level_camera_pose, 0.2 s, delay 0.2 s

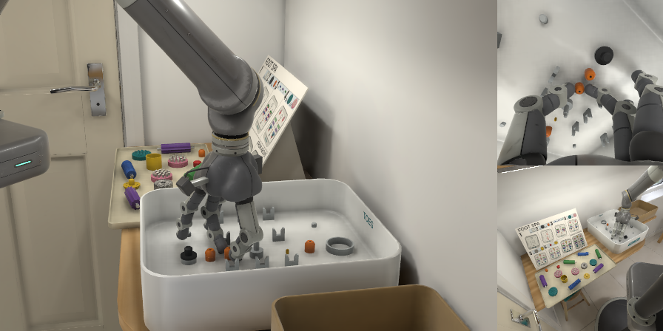R -34 480 932, -3 100 4, -64 -5 77, 16, tips 0 -21 174, 30 95 176, 0 18 177, -30 95 176. Base. Camera 539, 0 34 94, 100 0 0
R491620483497600504436495577016t500500500i500500500m500500500r500500500 B500500500

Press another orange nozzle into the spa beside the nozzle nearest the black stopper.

R489608488497600505450494587036t500491502i500525485m500510501r500522487
